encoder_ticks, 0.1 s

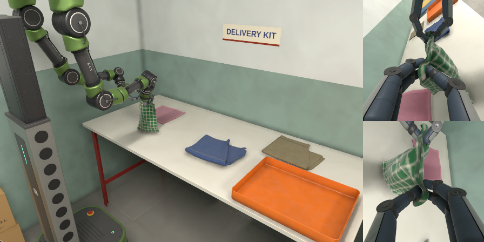R joints -2 6 94 22 -99 -13, 586 -97 1044, 60 47 -64, 73 0 68, 0, tips 0 -11 145, 12 6 145, -12 4 146. L joints -2 18 68 44 -98 -39, 592 4 1051, 32 -88 -34, -73 0 -68, 0, tips 0 6 146, 12 -5 147, -12 -5 148. Torso joints 842. Base. Camera -529 -1392 1704, 67 61 -43, 67 -75 -2
2021,2119,3114,2293,923,1898,0,0,-11,145,12,6,145,-12,4,146,2022,2250,2823,2547,932,1600,0,0,6,146,12,-5,147,-12,-5,148,842,0,0,2048

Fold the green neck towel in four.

2023,2165,3100,2294,886,1910,0,0,15,130,12,-11,136,-12,-16,136,2024,2287,2809,2549,911,1616,0,0,-22,128,12,19,135,-12,19,134,842,0,0,2048
